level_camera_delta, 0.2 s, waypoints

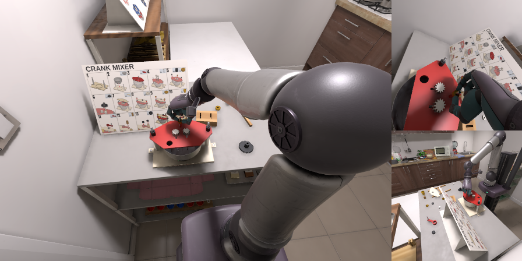R -58 495 435, 0 100 0, -92 0 40, 5, tips 19 32 106, 18 60 108, 6 45 62, -10 43 56, -22 42 51. Base. Camera 633, 0 78 62, 100 0 0

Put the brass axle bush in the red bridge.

R500508500500500500495t500503499i501495498m500499501r500500500l501499501
